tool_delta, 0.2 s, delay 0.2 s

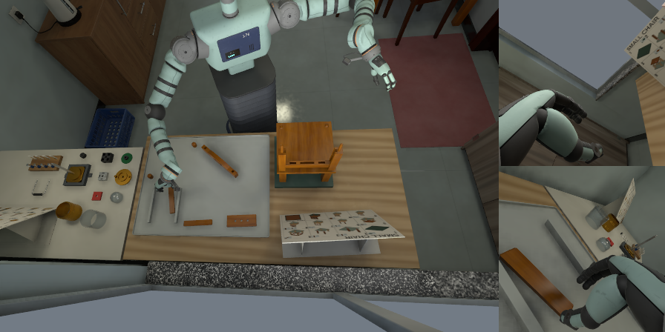R -556 1170 370, 0 100 0, -98 0 -18, 44, tips 12 11 104, 18 67 105, 3 68 105. L 411 843 647, 35 89 -28, -44 42 80, 43, tips 12 -11 105, 17 -67 106, 4 -67 106. Base. Camera 2007, -11 92 37, 99 12 0

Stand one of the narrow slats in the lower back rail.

R500499507500500500499t500500500i500500500m500500500 L500500500500500500500t500500500i499500500m500500500 B500500500
